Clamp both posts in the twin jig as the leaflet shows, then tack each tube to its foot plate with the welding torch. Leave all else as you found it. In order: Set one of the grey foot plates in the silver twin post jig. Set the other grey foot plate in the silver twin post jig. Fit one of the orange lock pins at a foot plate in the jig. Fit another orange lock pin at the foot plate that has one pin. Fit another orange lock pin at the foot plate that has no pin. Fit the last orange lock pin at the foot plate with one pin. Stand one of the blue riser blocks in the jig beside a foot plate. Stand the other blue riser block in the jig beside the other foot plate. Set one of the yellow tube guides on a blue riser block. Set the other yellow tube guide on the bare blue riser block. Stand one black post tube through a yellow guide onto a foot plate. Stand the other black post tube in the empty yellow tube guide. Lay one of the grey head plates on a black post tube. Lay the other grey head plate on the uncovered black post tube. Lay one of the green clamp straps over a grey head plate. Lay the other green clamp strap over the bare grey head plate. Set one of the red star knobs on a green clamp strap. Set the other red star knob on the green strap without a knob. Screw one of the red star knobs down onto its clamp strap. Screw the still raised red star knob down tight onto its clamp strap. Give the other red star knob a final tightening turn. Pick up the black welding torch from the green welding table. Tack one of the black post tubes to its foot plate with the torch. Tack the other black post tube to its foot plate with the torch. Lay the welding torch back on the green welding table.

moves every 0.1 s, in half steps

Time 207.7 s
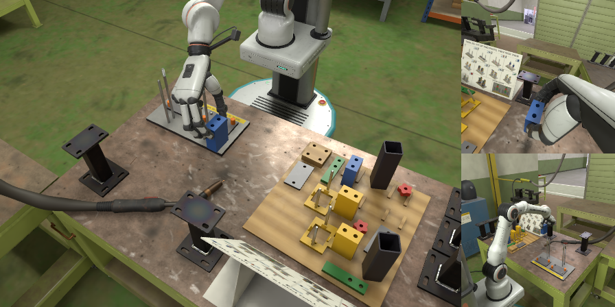C549 R477678437533591476442499418054t522529676i533604678m509604678r485561579l469560572e518594570

R442466586
R442466586
R441468585
R441468585t502531492m499485495
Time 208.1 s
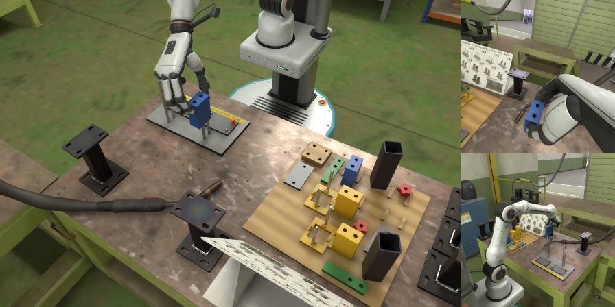C549 R465672455533591476442499418054t522529676i533604678m509604678r485561579l469560572e518590580

R442468586
R442466586
R442468586
R442468586t502532492
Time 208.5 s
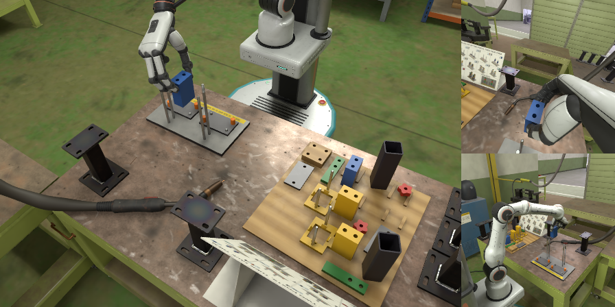C549 R452666473533591476442499418054t522529676i533604678m508604677r485561579l469560572e519588587

R442468586
R442468586
R442468586
R445470583503500496500
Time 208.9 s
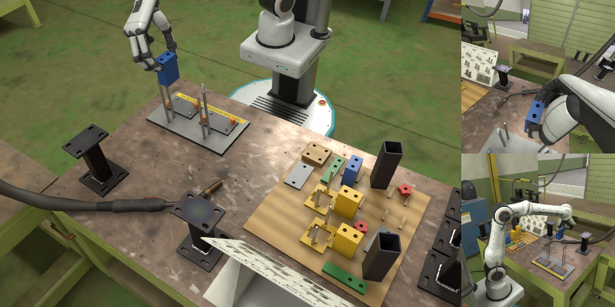C549 R439660491533591476442499418054t521529676i533604678m508604677r485561579l469560572e518588592

R448474577
R458482563
R471490545
R481498529
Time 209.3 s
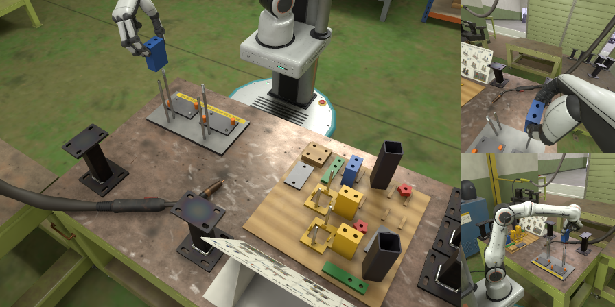C549 R429656504534591476442500418054t521529676i533604678m508604677r485561579l469560572e515588594

R491510513
R498518505
R503514501
hold
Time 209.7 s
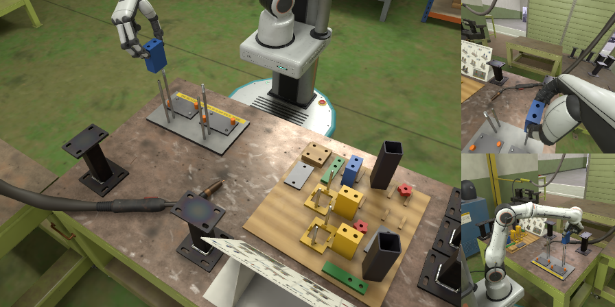C549 R428660506534591477442501418054t521529676i533604678m508604677r485561579l469560572e514589593

hold
hold
hold
R503496501
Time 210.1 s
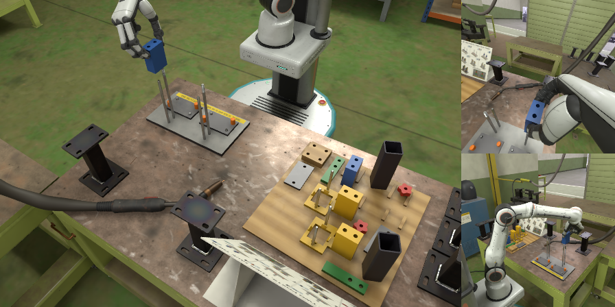C549 R428660506534591477442501418054t521529676i533604678m508604677r485561579l469560572e514589593

hold
hold
hold
hold
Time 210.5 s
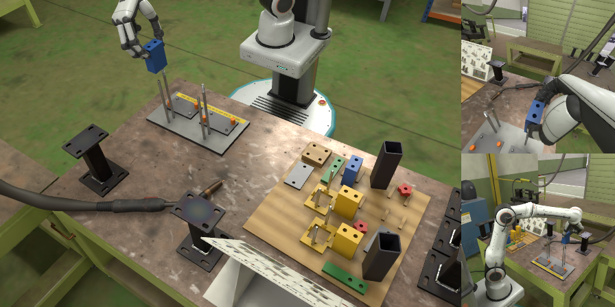C549 R428660506534591477442501418054t521529676i533604678m508604677r485561579l469560572e514589593

hold
hold
hold
hold
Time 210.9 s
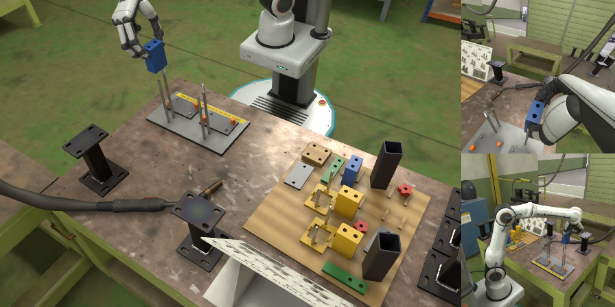C549 R428660506534591477442501418054t521529676i533604678m508604677r485561579l469560572e514589593

hold
hold
hold
hold
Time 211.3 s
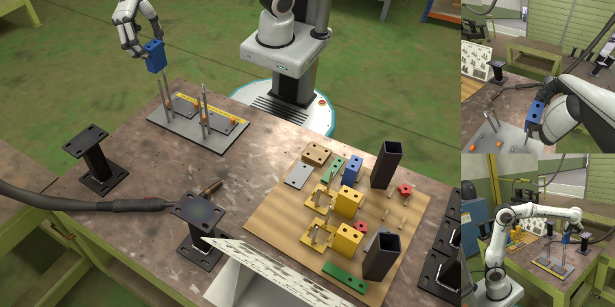C549 R428660506534591477442501418054t521529676i533604678m508604677r485561579l469560572e514589593

hold
hold
hold
hold
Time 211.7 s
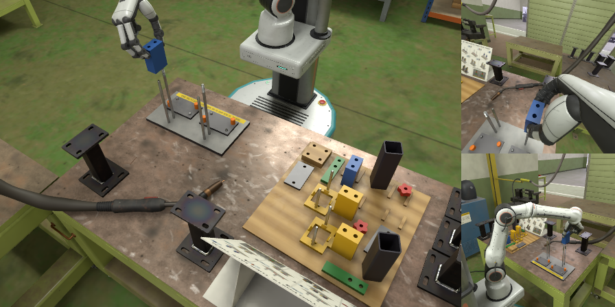C549 R428660506534591477442501418054t521529676i533604678m508604677r485561579l469560572e514589593

hold
hold
hold
hold
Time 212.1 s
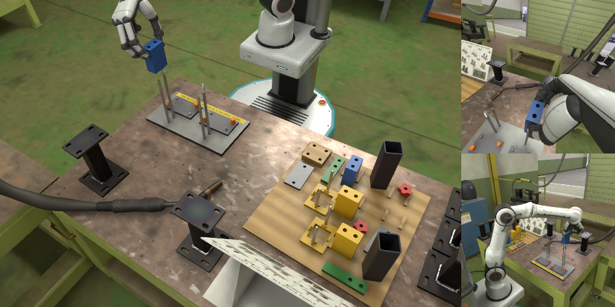C549 R428660506534591477442501418054t521529676i533604678m508604677r485561579l469560572e514589593

hold
hold
hold
R506500499498498501500
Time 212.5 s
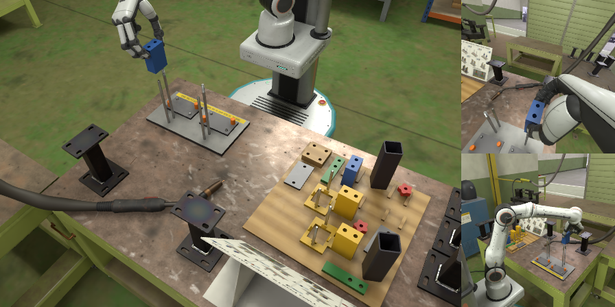C549 R428660506534591477442501418054t521529676i533604678m508604677r485561579l469560572e514589593

R510506497
R508508498
R503506501
R501504502
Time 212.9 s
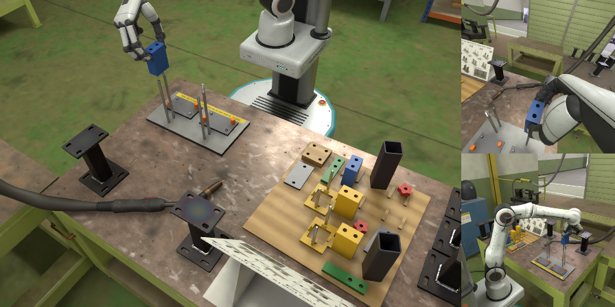C549 R430662505534591477443500418054t521529676i533604678m508604677r485561579l469560572e514589593

R501504502
R501504502
R502504504
R502502504
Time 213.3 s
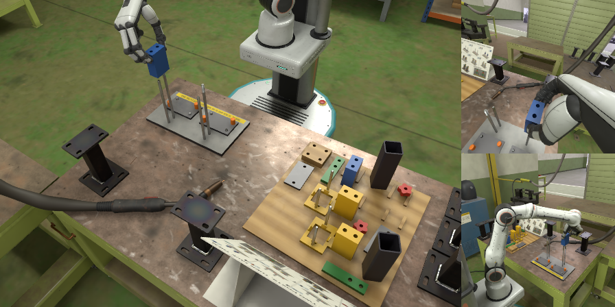C549 R430664505534591477443500418054t521529676i533604678m508604677r485561579l469560572e514589593

hold
hold
R501504502
R501514502
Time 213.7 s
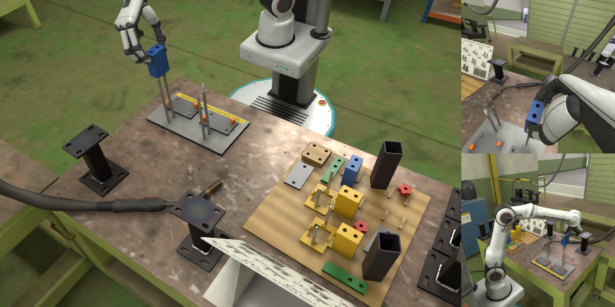C549 R429665505534591477443500418054t521529676i533604678m508604677r485561579l469560572e514589593

R503520501
R503518501
R501514502
R501510502
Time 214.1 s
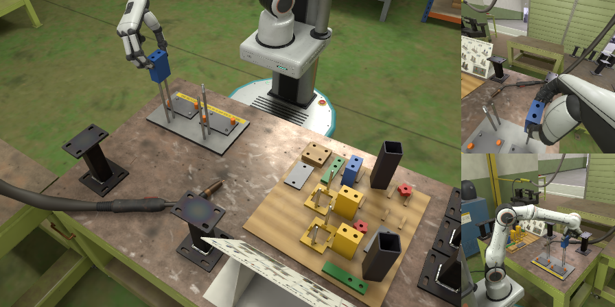C549 R430670505534591477443500418054t521529676i533604678m508604677r485561579l469560572e513589593

R501508502
R501506502
R501502502
hold
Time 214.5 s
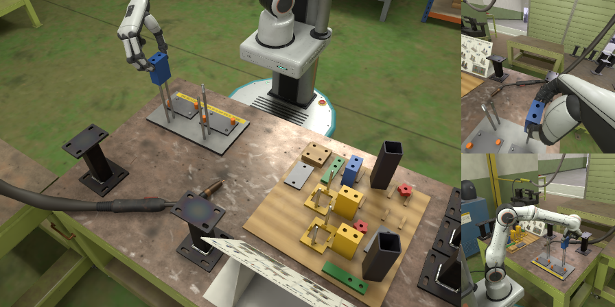C549 R429672505534591477443500418054t521529676i533604678m508604677r485561579l469560572e512589593

hold
R501514502
R501532502
R504554503
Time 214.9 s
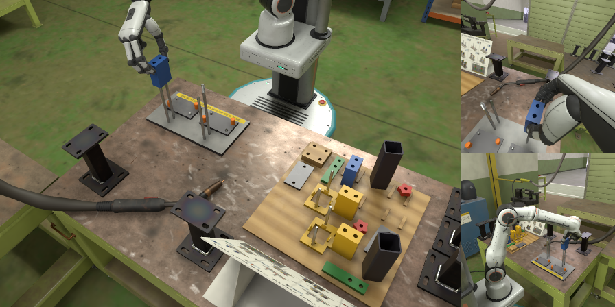C549 R429676505534591477443501418054t521529676i533604678m508604677r485561579l469560572e511590592

R503562501
R504572503
R501576502
R501578502
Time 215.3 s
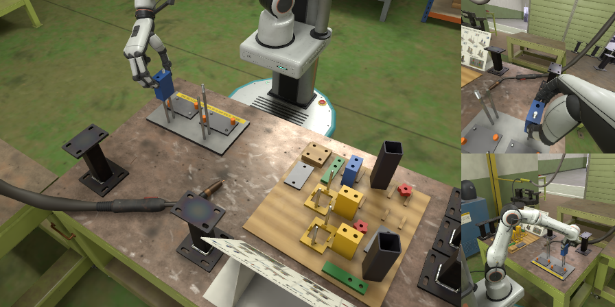C549 R429691505534591477443500418054t521529676i533604678m508604677r485561579l469560572e506592590

R504580503
R504578503
R504576503
R503570501
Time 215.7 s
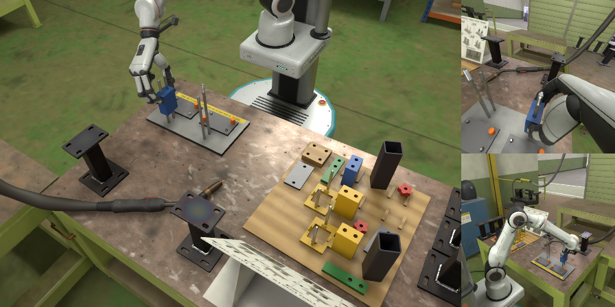C549 R429709505534591477443500418054t521529676i533604678m508604677r485561579l469560572e499595586

R503560501
R504544503
R504528503
R503512501
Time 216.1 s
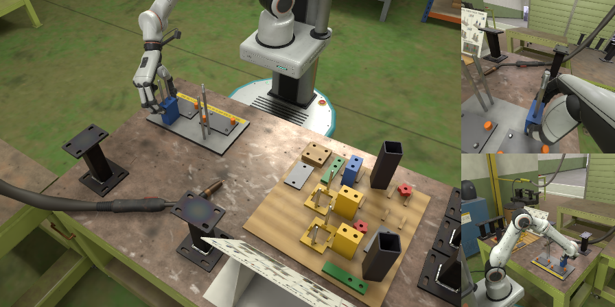C549 R429720505534591476443500418054t521529676i533604678m508604677r485561579l469560572e494599584

R503500501500500500500
Rt504532492m500484495
hold
R503502501t503525495i499487498m500488497
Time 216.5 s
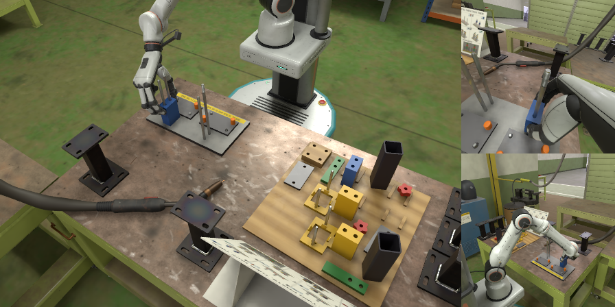C549 R429720505534591476443500418054t521529676i533604678m508604677r485561579l469560572e494599584

Rt501508499i500496499m500496499
Rt500499500i500501500m500501500
Ri500501500
Rt500499500i500502500m500502500
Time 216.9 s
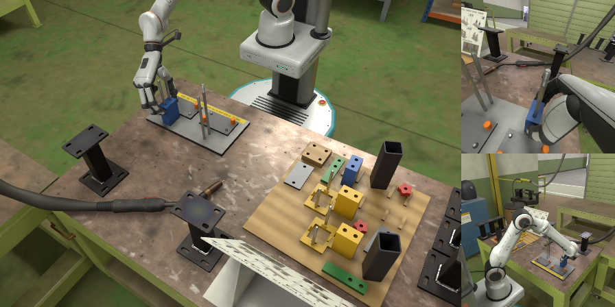C549 R429721505534591476443500418057t521527677i533606678m509606677r485561579l469560572e494599584

Rt500498500i500502500m500502500
Rt500494500i500506500m500506500r500499502l500499502
Rt500492500i500507500m500508500
Rt500494500i500505500m500505500r500497508l501498505
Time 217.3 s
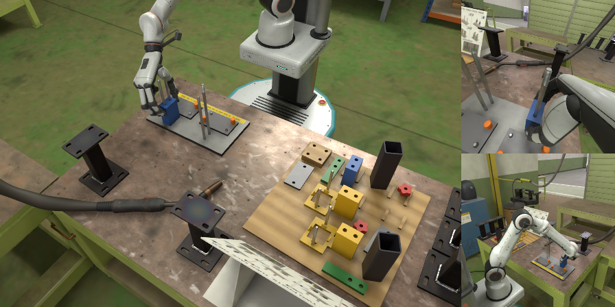C549 R430721505534591476443500418069t521522677i533611678m509612678r485560581l468559574e494599584

Rt500498500m500501500r500498506l502497508
Rl501499505
Rr501498505l500501504
Rl500500502
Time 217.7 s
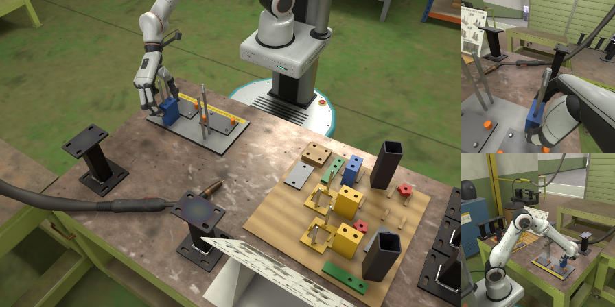C549 R430721505534591477443500418072t521519677i533613678m509613678r486557588l469557580e494599584

Rr500499504l500500502
Rr500500503l500499502
Rr500501502l501499502
Rr500501502
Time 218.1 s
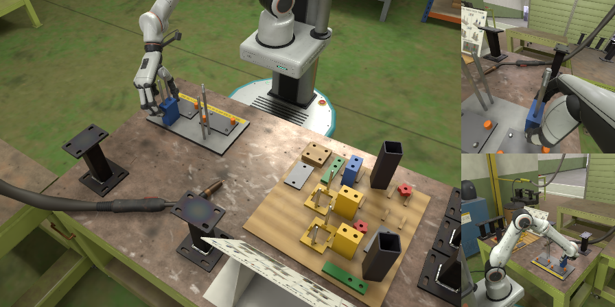C549 R430721505534591476443500418072t521519677i533613678m509613678r486556593l469556583e494599584

Rl501499501
hold
hold
hold
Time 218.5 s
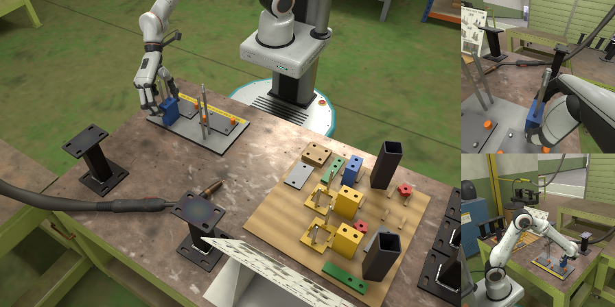C549 R430721505534591476443500418072t521519677i533613678m509613678r486557594l470555584e494599584

hold
hold
hold
hold
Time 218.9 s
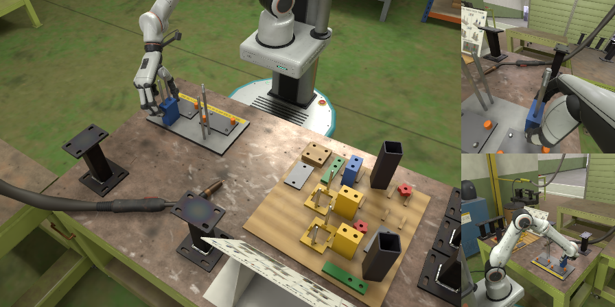C549 R430721505534591476443500418072t521519677i533613678m509613678r486557594l470555584e494599584

hold
hold
hold
hold
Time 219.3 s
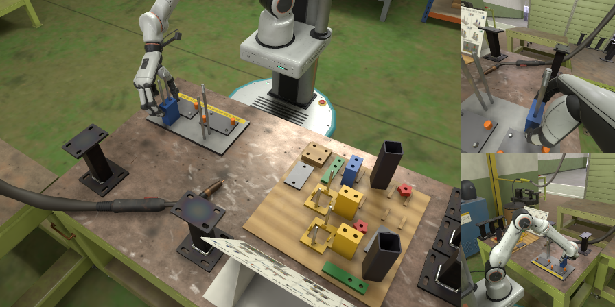C549 R430721505534591476443500418072t521519677i533613678m509613678r486557594l470555584e494599584

R501480502
R501460502
R502442499500498500500
R503432496500492500500
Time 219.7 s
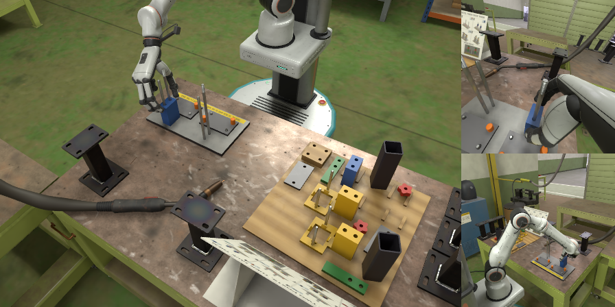C549 R430714505534591476443500418072t521520677i533613678m509613678r486557594l470555584e497597585

R506416495498484501500
R514406493498474501500
R525400492499468503500
R537406493501464502500
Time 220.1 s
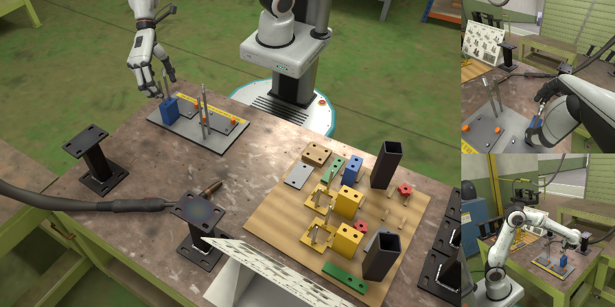C549 R433695504536591482458498409072t521520677i533613678m509613678r486557594l470555584e502594588

R556420497502464499500
R572440502502464499500
R588464508499464498500
R598486514498464496500
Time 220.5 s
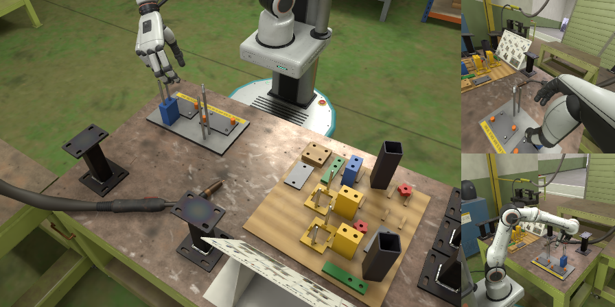C549 R448682505538592492483498401072t521520677i533613678m509613678r486557594l470555584e509591590

R604506516496464497500
R604518516496464497500
R603526514496464497500
R600530513497464499500
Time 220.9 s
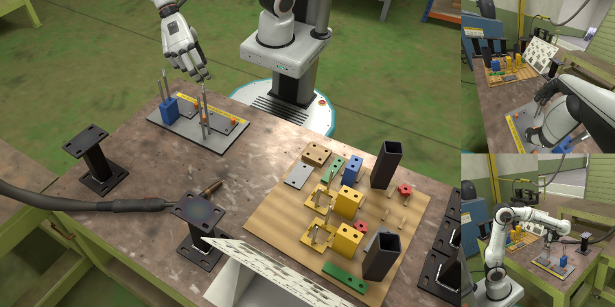C549 R469685509538592500509496401072t521520677i533613678m509613678r486557594l470555584e517588592

R602534512498462501500
R601534511501462502500
R600536509501464502500
R600536509501464502500
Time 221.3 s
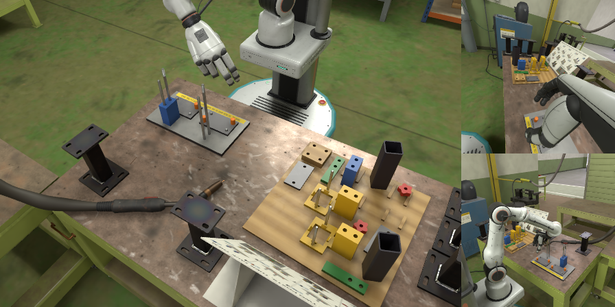C549 R490693512534594509536496407072t521520677i533613678m509613678r486557594l470555584e522587592

R601538511501464502500
R601536511501464502500
R601536511500464500500
R601538511500464500500
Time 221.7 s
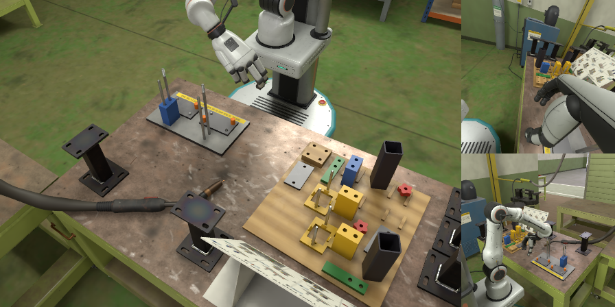C549 R512701515528594519560499420072t521520677i533613678m509613678r486557594l470555584e526586592

R598538510500464500500
R597536511502466499500
R585532510501470497500
R571526508498476496500
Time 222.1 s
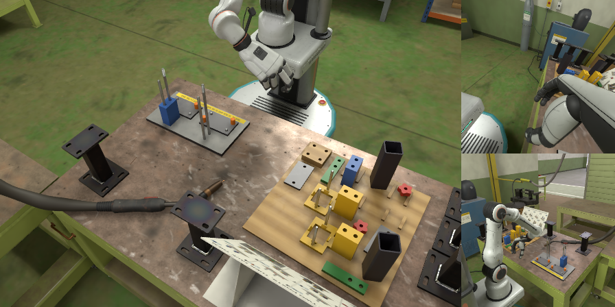C549 R529708517521594526576501435072t521520677i533613678m509613678r486557594l470555584e528587588

R552518506498484496500
R536512505499488498500
R517506503
hold
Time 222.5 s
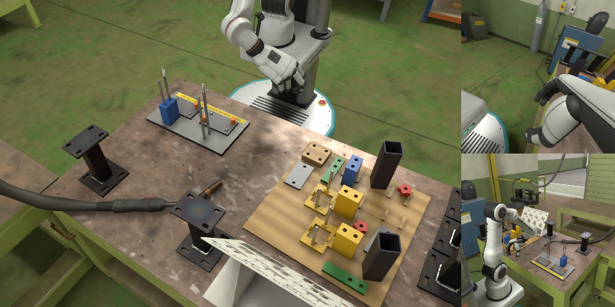C549 R539711519518594528584500445072t521520677i533613678m509613678r486557594l470555584e529587586

hold
hold
hold
R499500503
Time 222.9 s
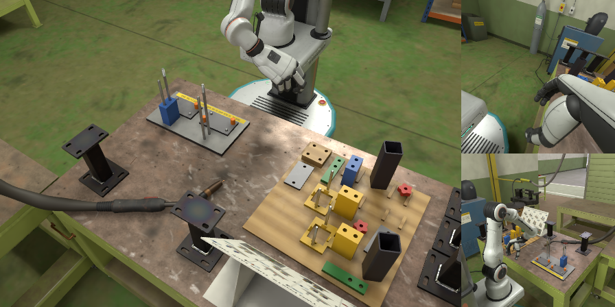C549 R539711519519594528584500445072t521520677i533613678m509613678r486557594l470555584e529587586

R499502503
hold
hold
hold
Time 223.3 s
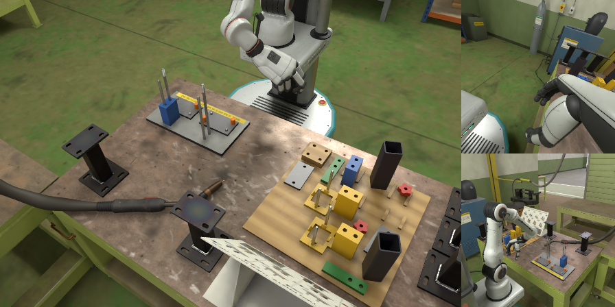C549 R539712519519594528584499445072t521520677i533613678m509613678r486557594l470555584e529587586

B500502500
B501510500
R500498500 B502520500
B504531500
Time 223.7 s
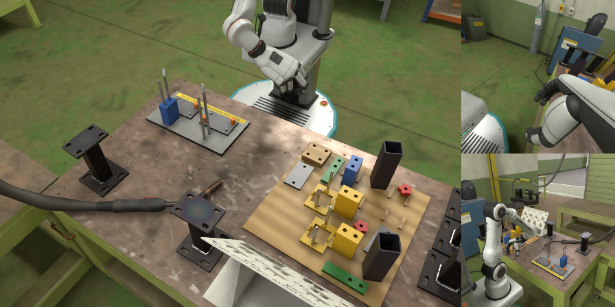C549 R542712516519594528583499445072t521520677i533613678m509613678r486557594l470555584e532587584

B505541500
B506549500
B506555499
B507561499
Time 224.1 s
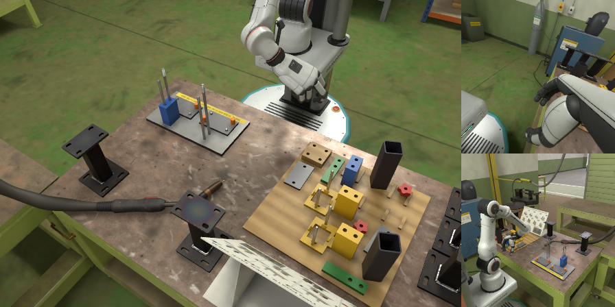C549 R557712503519594528583499445072t521520677i533613678m509613678r486557594l470555584e547587570

B507565500
B507567500
B507567500
B508566500
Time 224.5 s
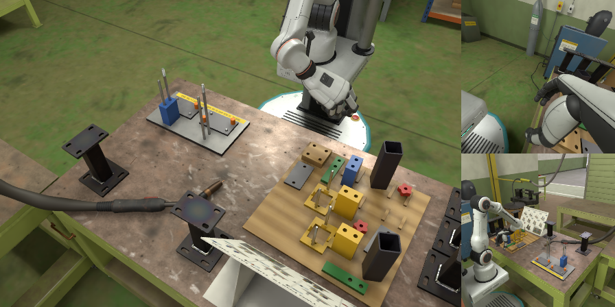C549 R580712484519594528583499445072t521520677i533613678m509613678r486557594l470555584e569587551

B507562499
B506557499
B506550500
B505542500
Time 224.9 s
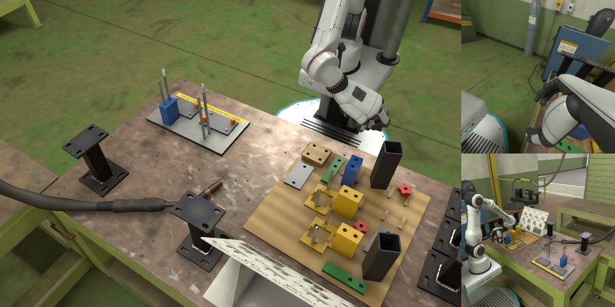C549 R599712467519594528583500445072t521520677i533613678m509613678r486557594l470555584e588587535

B504533500
B502523500
B501512500
hold
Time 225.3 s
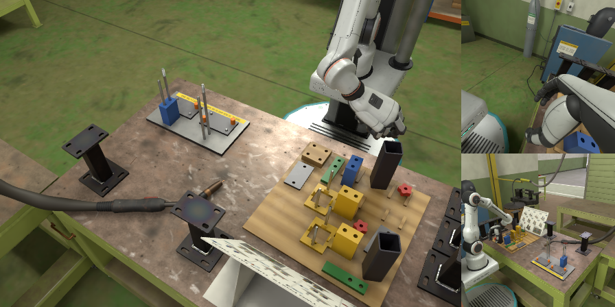C549 R607712460519594528583500445072t521520677i533613678m509613678r486557594l470555584e596587528

hold
hold
hold
hold
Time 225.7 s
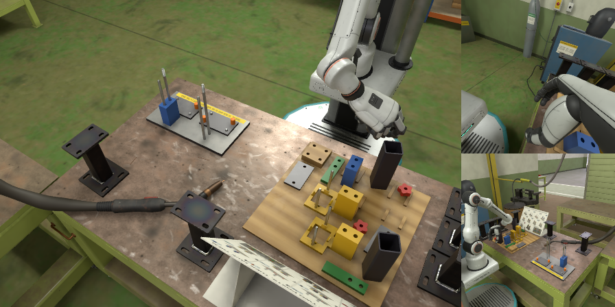C549 R607712461519594528583500445072t521520677i533613678m509613678r486557594l470555584e596587528

hold
hold
hold
hold
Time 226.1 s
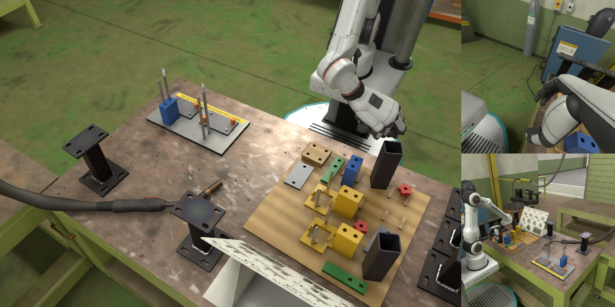C549 R607712461519594528583499445072t521520677i533613678m509613678r486557594l470555584e596587528

hold
hold
hold
hold
